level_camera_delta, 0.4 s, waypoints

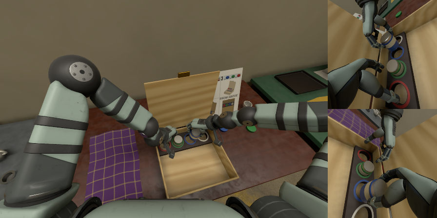R 159 582 286, 0 100 0, -88 0 47, 45, tips 14 4 105, 20 61 105, 6 62 104, -9 36 47. L 31 592 251, 1 100 -3, -60 -2 -80, 72, tips 12 6 104, 20 -81 105, 5 -77 105, -8 -35 51. Base. Head 0 53. Camera 1493, 0 80 60, 100 0 0

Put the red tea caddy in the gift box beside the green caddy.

R491516498500500500485t502529496i497485497m499489496r500500500 L407483476494508500501t500498500i500499500m500496499r500501505 B500500500 E501500
